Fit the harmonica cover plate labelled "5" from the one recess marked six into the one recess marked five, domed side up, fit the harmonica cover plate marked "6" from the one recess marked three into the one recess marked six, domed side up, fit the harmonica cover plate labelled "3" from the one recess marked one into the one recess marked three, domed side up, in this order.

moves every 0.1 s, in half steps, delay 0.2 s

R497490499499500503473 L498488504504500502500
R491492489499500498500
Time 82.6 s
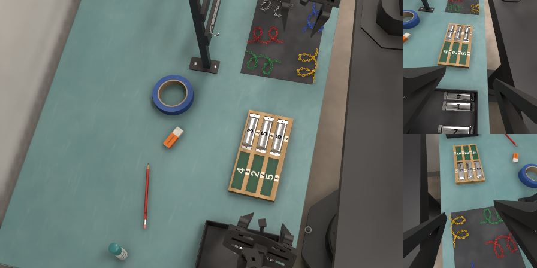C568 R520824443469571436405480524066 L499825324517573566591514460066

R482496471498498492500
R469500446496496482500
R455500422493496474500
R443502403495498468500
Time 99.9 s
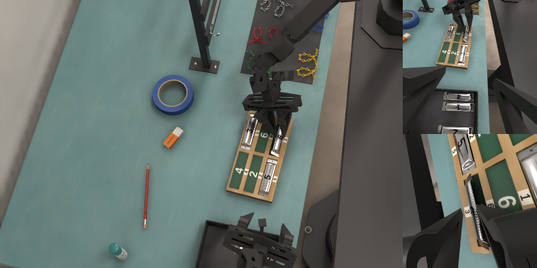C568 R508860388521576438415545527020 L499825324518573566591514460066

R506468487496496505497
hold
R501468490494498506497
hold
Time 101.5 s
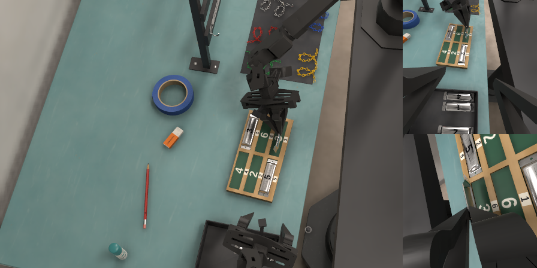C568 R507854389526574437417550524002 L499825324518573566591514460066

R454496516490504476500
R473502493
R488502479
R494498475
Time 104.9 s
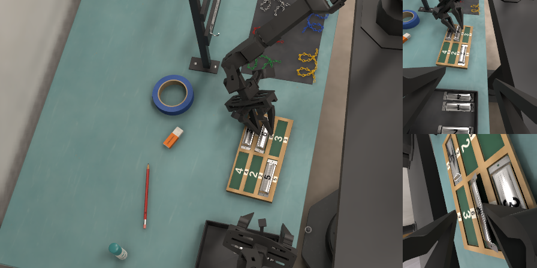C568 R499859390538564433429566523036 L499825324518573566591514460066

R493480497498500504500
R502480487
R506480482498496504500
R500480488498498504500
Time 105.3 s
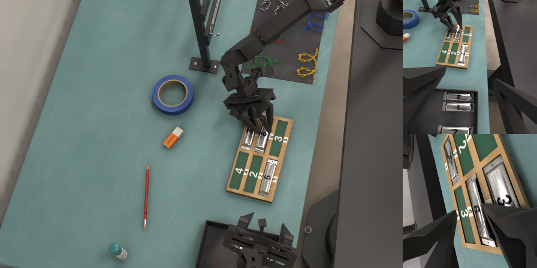C568 R498859391537564432429566524036 L499825324518573566591514460066

R488480503498502504500
R478480514498506504500
R475480520
R475480517498506504500
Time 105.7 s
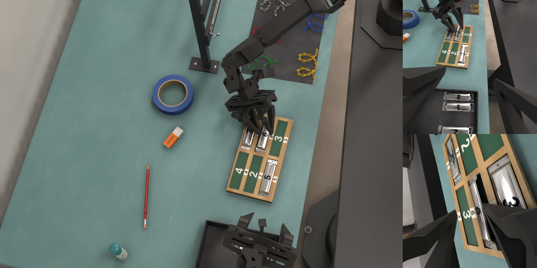C568 R499859390538564433429566523036 L499825324518573566591514460066

hold
hold
hold
hold
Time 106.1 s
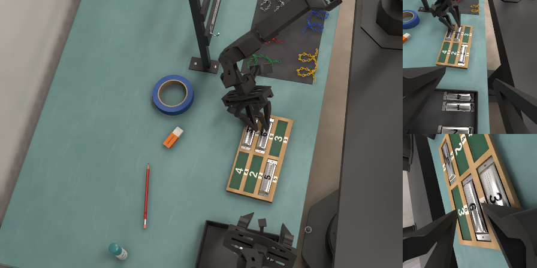C568 R496859393536564432430566525036 L499825324518573566591514460066

R486462499497500507503
R477446505496500509500
R472434508496502516500
R467428508496504524500
R459428506495506534500
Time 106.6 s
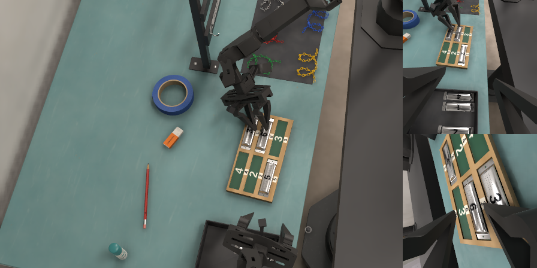C568 R496858393536564432429566525039 L499825324518573566591514460066

R454440502494508541500
R460466499493508542500
R467486492493508539500
R478494487494506532500
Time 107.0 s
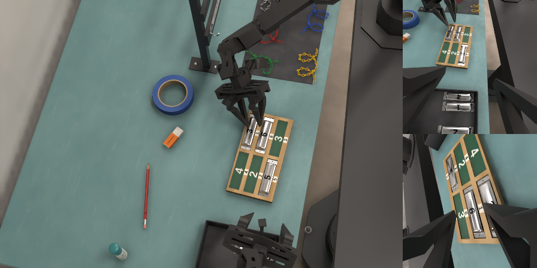C568 R490853394525567430421556526039 L499825324518573566591514460066

R487490487496504524500
R493478485
R495470489496502512500
hold
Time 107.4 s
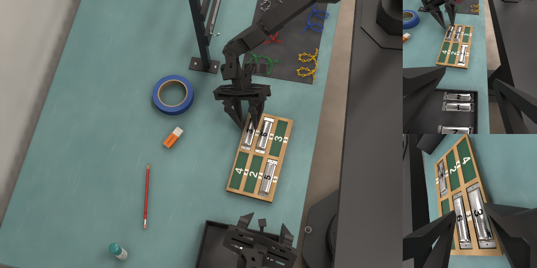C568 R488857393514569429415545527039 L499825324518573566591514460066

hold
R493484500498502504500
R495502503499502498500
R494514506501502497500
R495520508500504496500
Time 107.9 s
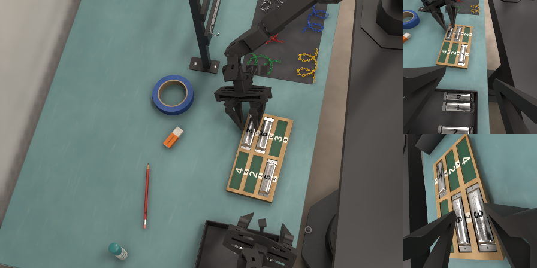C568 R488858393513569429415544527039 L499825324518573566591514460066

R494510506
hold
hold
R502506499502500499497
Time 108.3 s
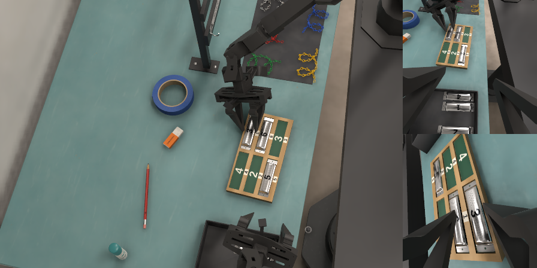C568 R488860393514569429416546528038 L499825324518573566591514460066

R508506493502498499500
R508506490502496499497
hold
R508504490502496499497
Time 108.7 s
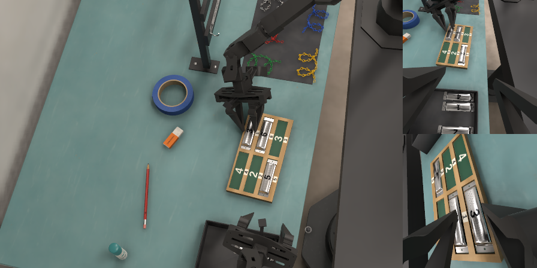C568 R488860393513568428416546528035 L499825324518573566591514461066

hold
R505498490500498500497
hold
hold
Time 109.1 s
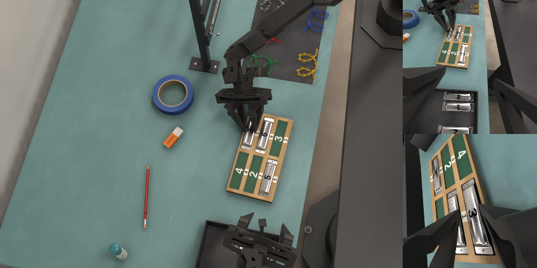C568 R488861393514569429416546528028 L499825324518573566591514461066

hold
R501478490498498504497
R499462491497498507500
R499456491
R502452492
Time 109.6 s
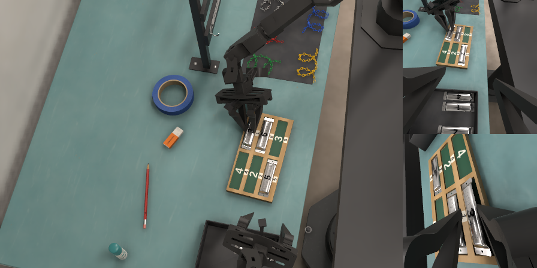C568 R488862393515569429416546528022 L499825324518573566591514461066

R503452493
R504454495
R501460495497500507500
hold
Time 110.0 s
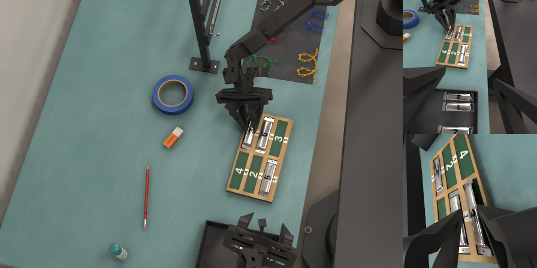C568 R489861393515569429416546527022 L499825324518573566591514461066

hold
hold
hold
R498462492497500507497
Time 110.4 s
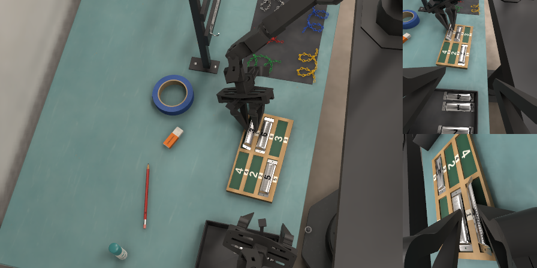C568 R490860393515569429416546527022 L499825324518573566591514461066

R498460489
R500460488495498508497
hold
R498462492496498509497
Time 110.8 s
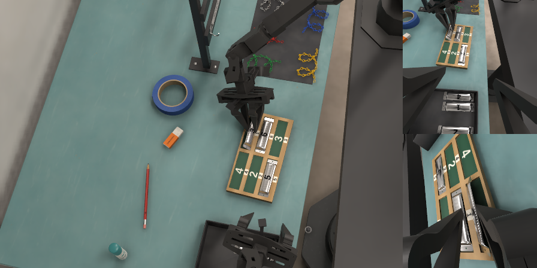C568 R490860393515569429416546527019 L499825324518573566591514461066

hold
R496462493497500507497
R496462493
R496462493497500507497
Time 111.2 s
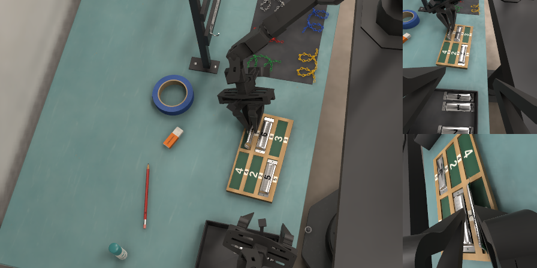C568 R490860392515569429415546527013 L499825324518573566591514461066

hold
R496462493495500508497
hold
hold
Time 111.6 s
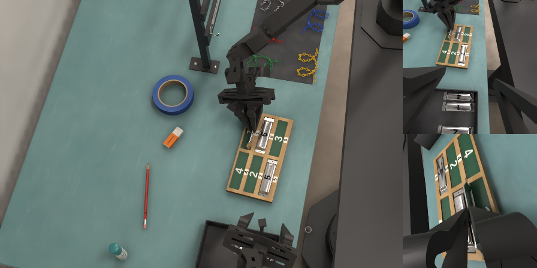C568 R491860392515569429415546527005 L499825324518573566591514461066

hold
hold
R490450495496500509506
R489440497495500508500
R501430502494500501500
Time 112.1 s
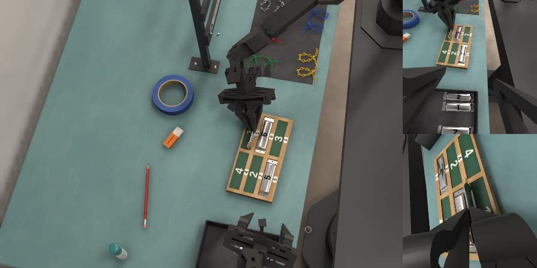C568 R491860392515569429415546527001 L499825324518573566591514461066

R516426504494500494500
R538430505492500486500
R560442503491500482500
R571458497490500480500
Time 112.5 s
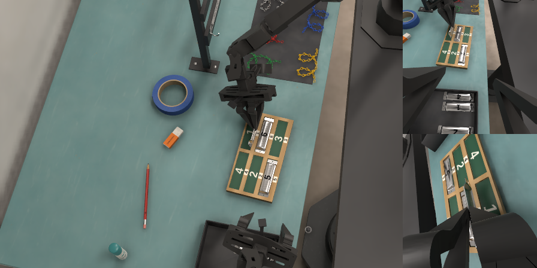C568 R493855393518568429417550526002 L499825324518573566591514461066

R566468490490500480500
R554488481492500484500
R538502477494500487500
R523506477496502493500
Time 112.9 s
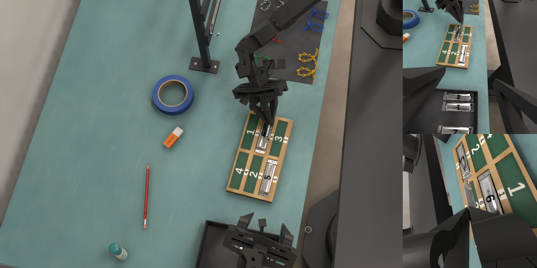C568 R503853393527563427425561525002 L499825324518573566591514461066

R513508478497502495500
R507510484
R503504486
R501500490
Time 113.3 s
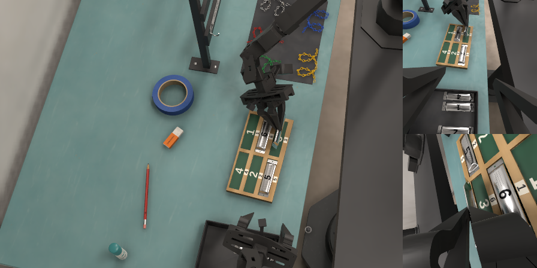C568 R507856390530560426428565524002 L499825324518573566591514461066

hold
hold
hold
R499500494
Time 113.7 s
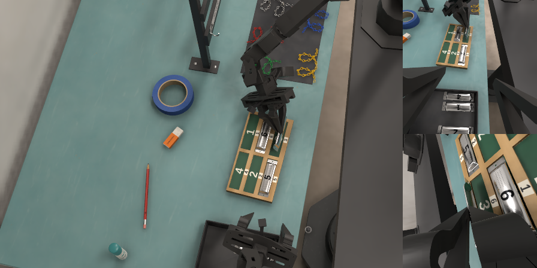C568 R508857389530560426429566524002 L499825324518573566591514461066

R498508489
R495510484498500504500
R493504481
R489496478
R489492478
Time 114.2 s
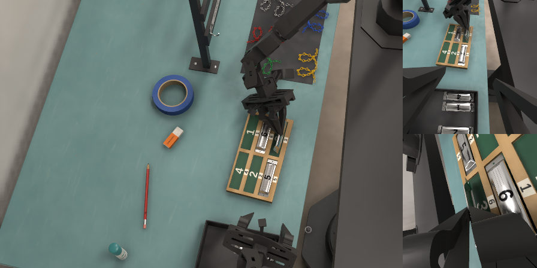C568 R508859389530560426429566524002 L499825324518573566591514461066

R493492476
R495492477
R499486482
R498480489498500504500
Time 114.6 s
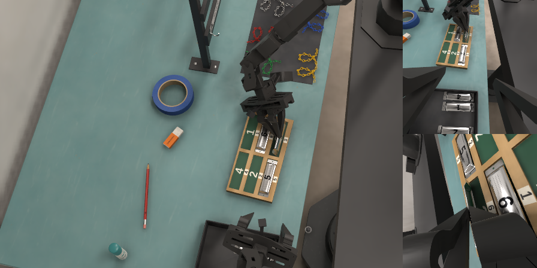C568 R507859387530560426428565524002 L499825324518573566591514461066

R498476492
hold
hold
R498476492498500504527
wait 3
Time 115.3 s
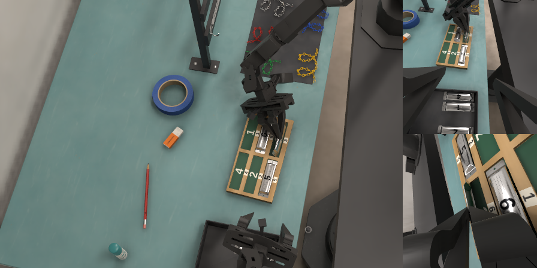C568 R507860386530560426428566524002 L499825324518573566591514461066

hold
hold
R492476498
R484478505496504505500
R480476510 L497486502502500503500
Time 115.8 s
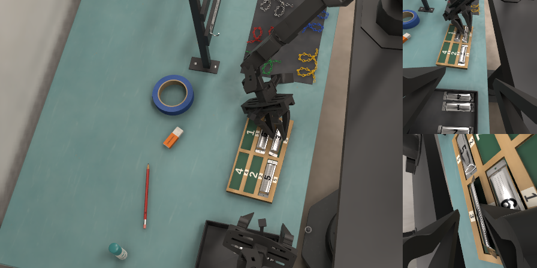C568 R507860386530560426429566524029 L499825324518573566591514461066

R476476515496506505500
R484478508
R496478493498500504500 L498486504
R507478484498496504500
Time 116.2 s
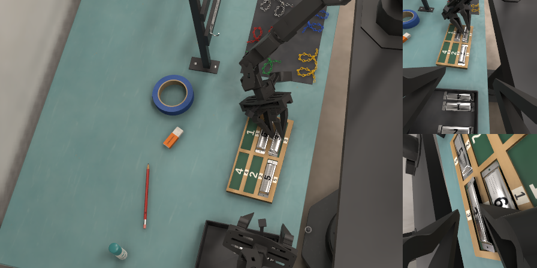C568 R505860388529560425429566526029 L499825324518573566591514460066

R509478480
R503478486
R488476500496502505500
R478476511496506505500
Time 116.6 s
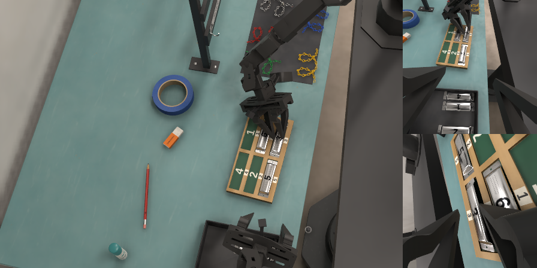C568 R507860387530560426429566525029 L499825324518573566591514460066

R474476516
R476478515
R484478508498504504500
hold
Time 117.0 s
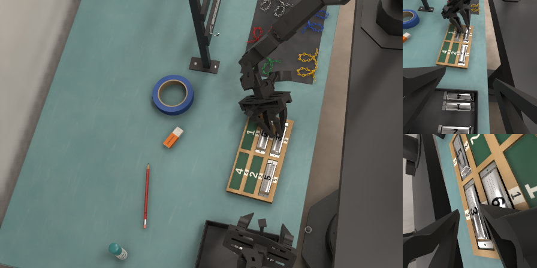C568 R505860388528560425429566526029 L499825324518573566591514460066

hold
R486460499497500507500
R480442503496500509500
R484422508497500514500
R492406514497502518500
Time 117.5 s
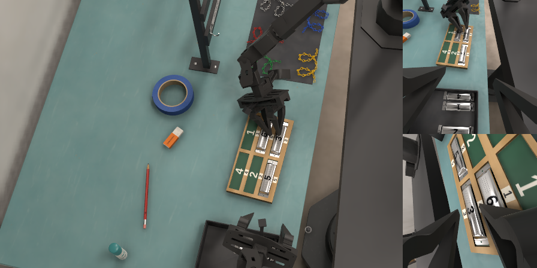C568 R504860389528560425430566527029 L499825324518573566591514460066

R512396523499504529500
R533400531500504535500
R547406539501504544500
R555414544502504546500
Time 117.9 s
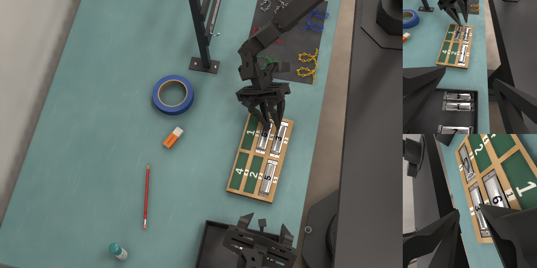C568 R504851392524562425426562527029 L499825324518573566591514460066

R560424548501506544500
R563432550501506544500
R566440554498506543500
R566444554498506543500
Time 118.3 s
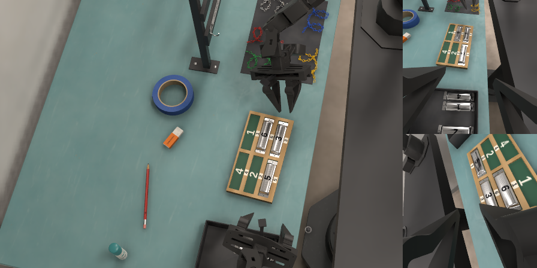C568 R512840399509567426415544530029 L499825324518573566591514460066

R560454552501504539500
R552460550500504535500
R544468541
R534472533497502514500
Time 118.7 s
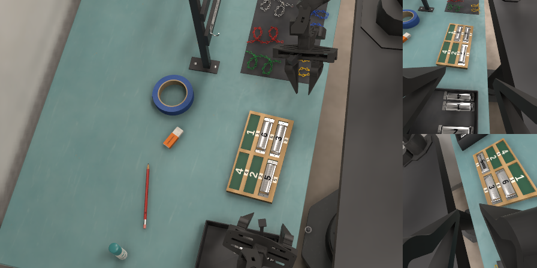C568 R523833407493567426408524531029 L499825324518573566591514460066

R521478520
hold
hold
R503488501
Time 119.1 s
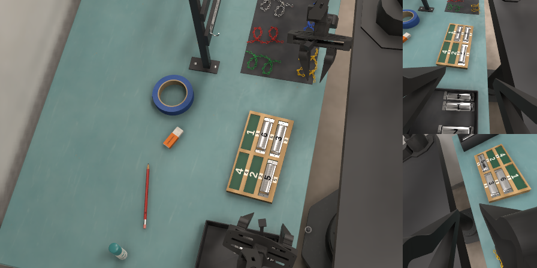C568 R529830413486566426406515532029 L499825324518573566591514460066

hold
hold
hold
hold
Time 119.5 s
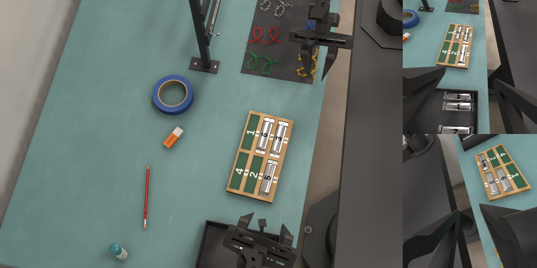C568 R530830413486566426406515532029 L499825324518573566591514460066

hold
hold
hold
hold
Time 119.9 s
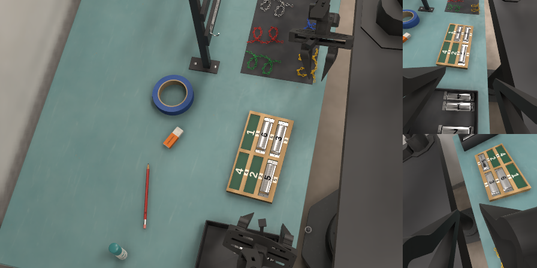C568 R530830413486566426406515532029 L499825324518573566591514460066

done
